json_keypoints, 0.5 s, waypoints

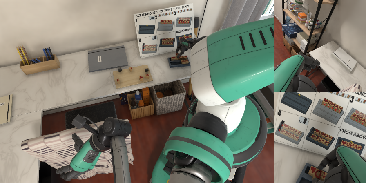R 372 -482 96, 30 22 -93, 59 -81 0, 9, tips 15 30 124, 15 64 125, 7 45 63, -10 42 56, -22 41 51. L 410 395 378, 80 6 -60, 23 -95 22, 96, tips 15 12 123, 21 -106 124, 4 -106 125, -13 -107 122, -28 -104 102. Base. Camera 91 424 981, 33 -47 -81, -86 -51 -5
{"right": {"points": [336.3, -508.3, 207.1, 363.1, -470.4, 95.5, 380.5, -494.0, 95.5], "thumb": [15.3, 29.9, 124.3], "index": [15.1, 63.9, 125.3], "middle": [6.7, 44.6, 62.8], "ring": [-9.8, 42.0, 56.2], "little": [-21.7, 41.4, 51.3]}, "left": {"points": [314.4, 387.5, 449.9, 424.0, 339.8, 390.9, 396.8, 449.6, 365.5], "thumb": [15.0, 12.0, 123.1], "index": [21.1, -105.6, 124.2], "middle": [4.0, -106.2, 125.3], "ring": [-12.6, -106.9, 121.5], "little": [-28.1, -104.4, 102.2]}, "base": [0.0, 0.0, 0.000]}

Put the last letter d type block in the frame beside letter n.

{"right": {"points": [302.0, -517.8, 171.4, 341.4, -477.1, 65.1, 353.2, -493.3, 65.1], "thumb": [16.3, 40.9, 121.7], "index": [16.7, 52.6, 122.2], "middle": [6.6, 44.6, 62.8], "ring": [-9.9, 42.2, 55.9], "little": [-21.3, 41.4, 51.2]}, "left": {"points": [314.5, 387.1, 449.8, 424.1, 339.5, 390.8, 396.8, 449.3, 365.5]}, "base": [0.0, 0.1, 0.000]}
